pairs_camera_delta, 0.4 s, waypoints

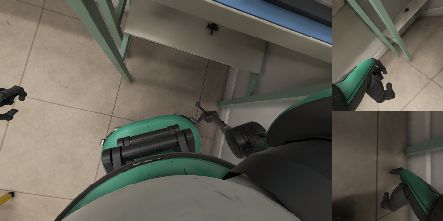R 249 63 935, -33 46 82, 69 -48 54, 88, tips 18 28 107, 23 120 118, 5 141 112, -9 40 66, -21 39 60. L -460 -18 405, -13 2 99, -45 89 -7, 16, tips 17 -25 106, 17 -69 108, 7 -44 74, -10 -40 66, -21 -39 59. Base. Head -15 59. Camera 942, 13 -2 -99

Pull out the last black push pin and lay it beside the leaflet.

R: position x=+1 y=+0 z=-2 rotation rx=+0.0 ry=-0.4 rz=-0.1 grip=-1 thumb thumb_x=-1 thumb_y=+1 thumb_z=+0 index index_x=-3 index_y=+2 index_z=-1 middle middle_x=-2 middle_y=-1 middle_z=+1 ring ring_x=+0 ring_y=+0 ring_z=+0 little little_x=+0 little_y=+0 little_z=+0 | L: position x=+0 y=+1 z=+0 rotation rx=+0.0 ry=+0.5 rz=+0.3 grip=-1 thumb thumb_x=+0 thumb_y=+0 thumb_z=+0 index index_x=+0 index_y=+0 index_z=+0 middle middle_x=+0 middle_y=+0 middle_z=-1 ring ring_x=+0 ring_y=+0 ring_z=+0 little little_x=+0 little_y=+0 little_z=+0 | base forward=+0 left=+0 turn_left=+0.0
